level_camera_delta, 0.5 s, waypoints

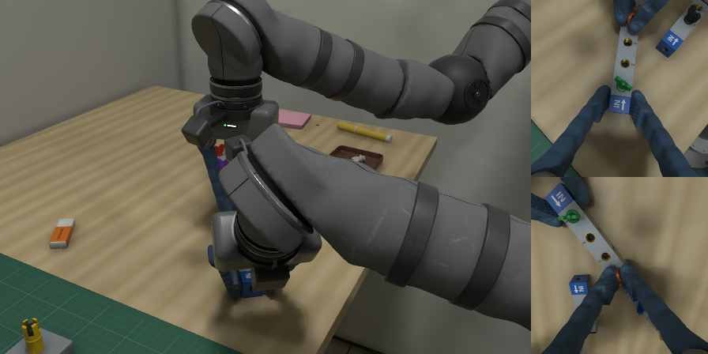R -34 364 596, 0 100 0, -97 0 26, 4. L -13 387 487, -11 81 58, 98 0 19, 24. Camera 1207, 1 46 89, 100 -1 0

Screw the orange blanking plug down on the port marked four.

R500500500500647500496 L500500500500500500476
